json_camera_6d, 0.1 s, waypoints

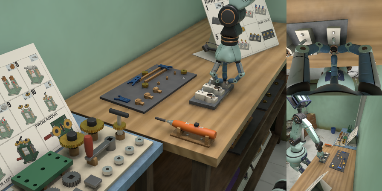R 305 -51 1283, 2 89 46, 91 -20 36, 22, tips 0 -20 132, 16 9 132, -16 9 132. Base. Camera 584, -2 -89 -46
{"arm": {"position": [0.305, -0.051, 1.283], "rotation": [-0.412, -0.412, 0.813, 0.911, -0.205, 0.357], "gripper": 0.022, "thumb": [0.000, -0.020, 0.132], "index": [0.016, 0.009, 0.132], "middle": [-0.016, 0.009, 0.132]}, "base": [0.000, 0.000, 0.000]}

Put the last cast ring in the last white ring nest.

{"arm": {"position": [0.305, -0.049, 1.284], "rotation": [-0.402, -0.415, 0.816, 0.916, -0.196, 0.351], "gripper": 0.028, "thumb": [0.000, -0.024, 0.132], "index": [0.019, 0.011, 0.132], "middle": [-0.019, 0.011, 0.132]}, "base": [0.000, 0.000, 0.000]}
